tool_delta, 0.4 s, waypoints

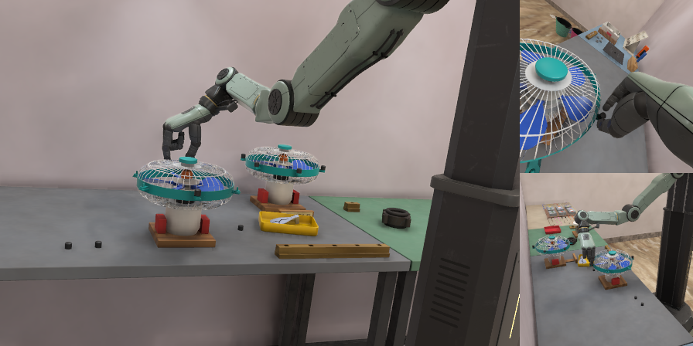R -190 293 1495, -3 100 -2, -96 -3 -28, 11, tips 19 35 149, 21 77 151, 8 54 79, -13 51 70. Base. Camera 466, 2 20 98, 99 -12 0

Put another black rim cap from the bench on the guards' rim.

R509471461500499517504t501497500i500504500m500498506r500498509 B500500500
